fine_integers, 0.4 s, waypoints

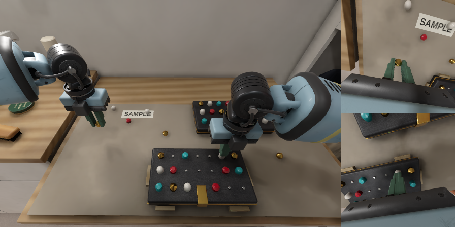R 420 -155 75, 0 0 -100, 1 -100 0, 0. L 516 237 93, 0 0 -100, -1 -100 0, 18. Base. Head 0 46. Camera 183 0 477, 70 0 -72, 0 -100 0
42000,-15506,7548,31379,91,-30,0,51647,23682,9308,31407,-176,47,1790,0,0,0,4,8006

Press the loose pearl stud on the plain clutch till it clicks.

42006,-15504,6341,31372,86,-98,44,51682,23688,9307,31406,-176,54,0,-11,17,2,8,8004
